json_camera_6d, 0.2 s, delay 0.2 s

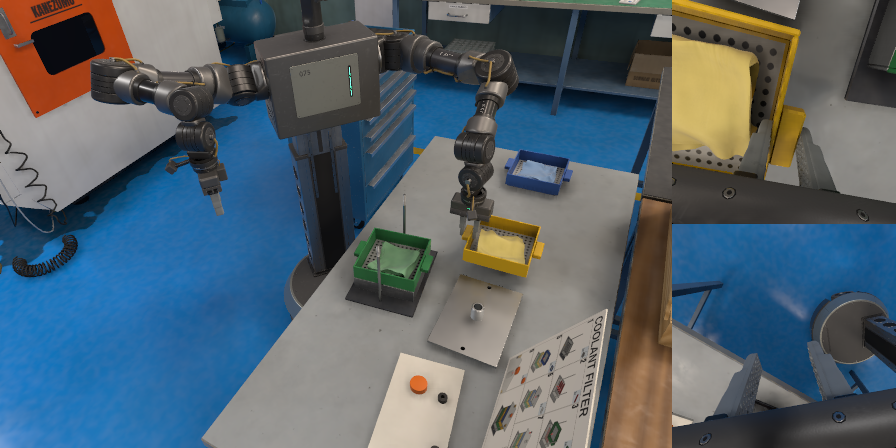R -317 -52 1278, 10 76 64, -31 -59 75, 49. L 392 25 1406, 9 76 64, -88 -24 40, 25. Base. Camera 1041, -9 -76 -64
{"right": {"position": [-0.317, -0.052, 1.278], "rotation": [-0.946, 0.270, -0.180, -0.310, -0.589, 0.746], "gripper": 0.049}, "left": {"position": [0.392, 0.025, 1.406], "rotation": [-0.463, 0.602, -0.650, -0.882, -0.241, 0.405], "gripper": 0.025}, "base": [0.000, 0.000, 0.000]}

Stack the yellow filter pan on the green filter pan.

{"right": {"position": [-0.318, -0.052, 1.278], "rotation": [-0.946, 0.270, -0.180, -0.310, -0.589, 0.746], "gripper": 0.049}, "left": {"position": [0.368, -0.034, 1.386], "rotation": [-0.454, 0.605, -0.653, -0.886, -0.229, 0.404], "gripper": 0.000}, "base": [0.000, 0.000, 0.000]}
